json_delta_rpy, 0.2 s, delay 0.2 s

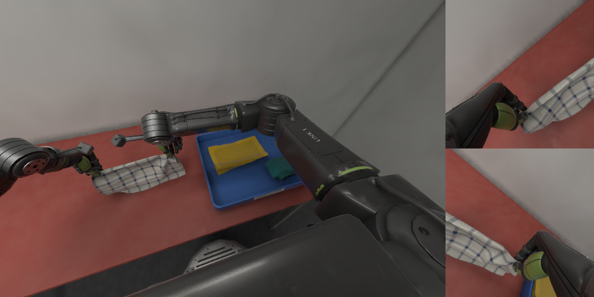R 484 70 145, -9 1 -100, 100 1 -9, 0, tips 13 37 124, 19 50 126, 5 52 127, -12 47 121, -28 49 109. L 479 316 145, -9 1 -100, -100 -2 9, 0, tips 16 -39 125, 22 -52 126, 3 -48 125, -12 -47 122, -27 -49 109. Base. Camera 97 -20 607, 59 -19 -78, -30 -96 0

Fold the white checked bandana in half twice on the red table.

{"right": {"position": {"x": -39.0, "y": 0.0, "z": 10.9}, "rotation": {"roll": 0.2, "pitch": 1.1, "yaw": -0.1}}, "left": {"position": {"x": -39.6, "y": -0.2, "z": 11.6}, "rotation": {"roll": -0.4, "pitch": 1.1, "yaw": 0.0}}}
